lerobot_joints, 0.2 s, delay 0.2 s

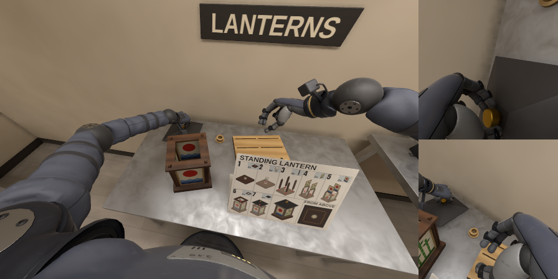R joints 102 56 -96 118 85 -48 54, 499 -101 368, -14 39 -91, 94 34 0, 22, tips 15 28 124, 24 65 125, 6 65 125, -10 40 66, -22 39 59. L joints 64 38 -88 60 50 -30 4, 706 313 74, 21 35 -91, -85 53 1, 30, tips 15 -24 125, 24 -69 125, 6 -68 125, -10 -40 66, -21 -39 60. Torso joints 779. Base. Head 12 50. Camera 125 16 705, 62 13 -77, 21 -98 0
{"right_j1.pos": 101.7, "right_j2.pos": 56.1, "right_j3.pos": -96.3, "right_j4.pos": 117.9, "right_j5.pos": 85.4, "right_j6.pos": -47.7, "right_j7.pos": 54.3, "right_grip.pos": 23, "right_thumb_x.pos": 15.0, "right_thumb_y.pos": 28.2, "right_thumb_z.pos": 124.4, "right_index_x.pos": 23.8, "right_index_y.pos": 65.2, "right_index_z.pos": 125.4, "right_middle_x.pos": 6.5, "right_middle_y.pos": 65.2, "right_middle_z.pos": 125.2, "right_ring_x.pos": -10.0, "right_ring_y.pos": 40.2, "right_ring_z.pos": 65.7, "right_little_x.pos": -21.7, "right_little_y.pos": 38.7, "right_little_z.pos": 59.3, "left_j1.pos": 64.0, "left_j2.pos": 37.9, "left_j3.pos": -88.1, "left_j4.pos": 60.2, "left_j5.pos": 50.0, "left_j6.pos": -29.8, "left_j7.pos": 4.1, "left_grip.pos": 31, "left_thumb_x.pos": 15.2, "left_thumb_y.pos": -23.9, "left_thumb_z.pos": 124.6, "left_index_x.pos": 23.8, "left_index_y.pos": -69.0, "left_index_z.pos": 125.2, "left_middle_x.pos": 6.4, "left_middle_y.pos": -68.4, "left_middle_z.pos": 125.5, "left_ring_x.pos": -9.6, "left_ring_y.pos": -40.0, "left_ring_z.pos": 66.2, "left_little_x.pos": -21.1, "left_little_y.pos": -38.7, "left_little_z.pos": 59.6, "t1.pos": 778.5, "forward.pos": 0.0, "left.pos": 0.0, "turn_left.pos": 0.0, "pan.pos": 12.1, "tilt.pos": 50.5}

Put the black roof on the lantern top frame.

{"right_j1.pos": 101.7, "right_j2.pos": 56.1, "right_j3.pos": -96.3, "right_j4.pos": 117.9, "right_j5.pos": 85.4, "right_j6.pos": -47.8, "right_j7.pos": 54.3, "right_grip.pos": 23, "right_thumb_x.pos": 15.1, "right_thumb_y.pos": 27.8, "right_thumb_z.pos": 124.4, "right_index_x.pos": 23.8, "right_index_y.pos": 65.3, "right_index_z.pos": 125.4, "right_middle_x.pos": 6.4, "right_middle_y.pos": 65.2, "right_middle_z.pos": 125.2, "right_ring_x.pos": -10.1, "right_ring_y.pos": 40.2, "right_ring_z.pos": 65.9, "right_little_x.pos": -21.0, "right_little_y.pos": 38.8, "right_little_z.pos": 58.8, "left_j1.pos": 64.0, "left_j2.pos": 37.9, "left_j3.pos": -88.1, "left_j4.pos": 60.3, "left_j5.pos": 49.9, "left_j6.pos": -29.8, "left_j7.pos": 4.1, "left_grip.pos": 23, "left_thumb_x.pos": 15.2, "left_thumb_y.pos": -24.4, "left_thumb_z.pos": 124.2, "left_index_x.pos": 23.9, "left_index_y.pos": -62.1, "left_index_z.pos": 125.2, "left_middle_x.pos": 6.4, "left_middle_y.pos": -60.0, "left_middle_z.pos": 125.6, "left_ring_x.pos": -9.6, "left_ring_y.pos": -40.0, "left_ring_z.pos": 66.2, "left_little_x.pos": -20.9, "left_little_y.pos": -38.7, "left_little_z.pos": 59.7, "t1.pos": 778.5, "forward.pos": 0.0, "left.pos": 0.0, "turn_left.pos": 0.0, "pan.pos": 12.0, "tilt.pos": 50.5}
